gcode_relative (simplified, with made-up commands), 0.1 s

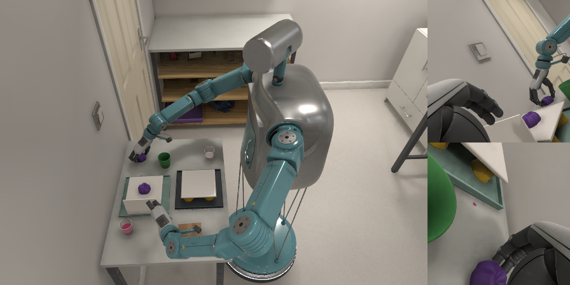R 630 -144 17, 24 -24 -94, 70 71 0, 46, tips 15 15 124, 21 77 125, 4 75 125. L 491 255 123, 23 -60 -77, -54 58 -61, 67, tips 15 -6 124, 21 -88 125, 4 -88 125. Base. Camera 311 892 1118, -3 -71 -70, -100 5 -1

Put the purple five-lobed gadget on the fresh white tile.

T1 G91 G1 X-2.1 Y1.2 Z5.1 A0.0 B0.0 C0.0 S31.0
T1 M100 (thumb) 0.0 0.9 -1.2
T1 M100 (index) 0.1 -1.7 -0.4
T1 M100 (middle) 0.9 -1.1 -0.8
T2 G91 G1 X6.9 Y1.7 Z-2.0 A-0.4 B0.5 C0.8 S67.9
